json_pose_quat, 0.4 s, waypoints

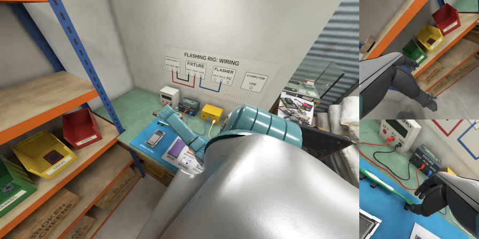R 396 -532 64, 6 0 -100, -3 -100 0, 26, tips 15 27 124, 21 67 125, 4 67 125. L 455 150 250, 0 0 -100, -100 0 0, 96, tips 15 12 123, 21 -106 124, 4 -106 125. Base. Head -59 43. Camera 87 -71 644, 37 -62 -69, -86 -52 0
{"right": {"position": [0.396, -0.532, 0.064], "rotation": [0.001, 0.999, -0.014, 0.032], "gripper": 0.026, "thumb": [0.015, 0.027, 0.124], "index": [0.021, 0.067, 0.125], "middle": [0.004, 0.067, 0.125]}, "left": {"position": [0.455, 0.150, 0.250], "rotation": [0.000, 0.707, -0.707, 0.000], "gripper": 0.096, "thumb": [0.015, 0.012, 0.123], "index": [0.021, -0.106, 0.124], "middle": [0.004, -0.106, 0.125]}, "base": [0.000, 0.000, 0.000], "head": [-1.029, 0.759]}

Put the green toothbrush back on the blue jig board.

{"right": {"position": [0.360, -0.454, 0.127], "rotation": [0.001, 0.999, -0.014, 0.031], "gripper": 0.025, "middle": [0.004, 0.068, 0.125]}}
